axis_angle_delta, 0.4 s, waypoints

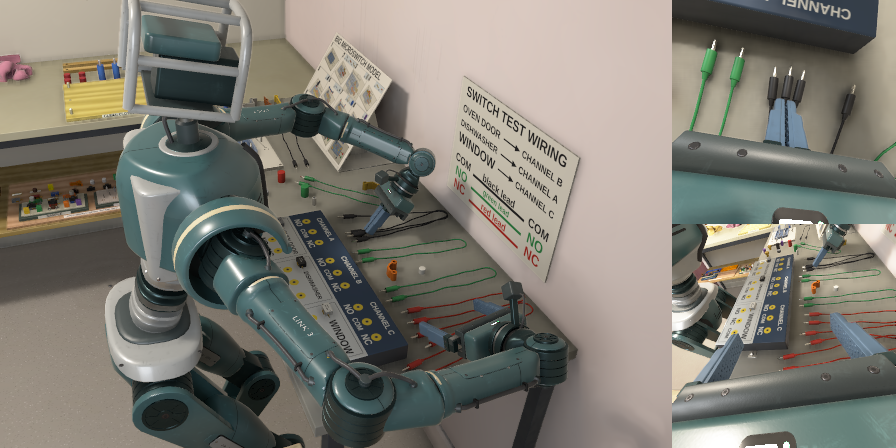R 404 -327 991, -16 92 -36, 98 17 0, 110. L 467 160 842, -58 3 -81, 6 100 -1, 2. Base. Camera -98 -1016 1750, 31 76 -57, 93 -35 3

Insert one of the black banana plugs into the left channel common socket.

right position: 0.0 0.0 0.0
left position: 0.1 0.8 -0.6; rotation: 0.22 -0.28 -0.93 1.2; gripper: 0.0
base: 0.0 0.0 0.0
